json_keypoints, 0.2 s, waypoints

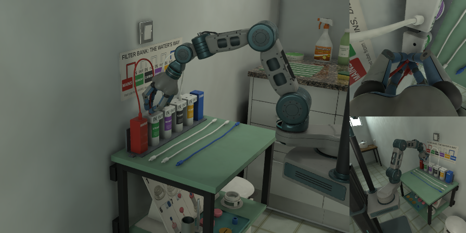R 637 391 169, 42 30 -86, -88 35 -31, 8, tips 0 -13 157, 12 0 157, 0 14 158, -16 0 157. Camera -655 1367 719, 72 -61 -34, -65 -76 1
{"arm": {"points": [586.7, 355.8, 272.3, 649.5, 386.5, 173.7, 624.8, 396.3, 165.1], "thumb": [0.0, -13.3, 156.9], "index": [12.0, 0.0, 156.9], "middle": [0.0, 13.5, 157.6], "ring": [-15.5, 0.0, 156.9]}}

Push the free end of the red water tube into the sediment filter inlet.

{"arm": {"points": [589.1, 356.7, 257.4, 647.0, 387.7, 156.4, 629.3, 394.7, 150.4], "thumb": [0.0, 14.5, 137.6], "index": [-26.4, 0.0, 125.7], "middle": [0.0, -27.3, 124.8], "ring": [24.5, 0.0, 126.2]}}
